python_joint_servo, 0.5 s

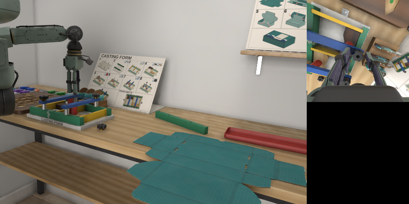R joints -70 114 76 105 -117 -96 -149, 665 96 962, 0 0 -100, 94 35 0, 42. Torso joints 577. Base. Camera -202 -747 1173, 87 44 -22, 46 -89 6
arm.servo_j([-1.228, 1.990, 1.321, 1.827, -2.040, -1.684, -2.605])
arm.gripper.move(0.042)
torso.move(0.577)
base.move(0.000, 0.000, 0.000)

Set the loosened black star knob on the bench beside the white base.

arm.servo_j([-1.186, 1.852, 1.227, 1.826, -1.943, -1.811, -1.535])
torso.move(0.576)
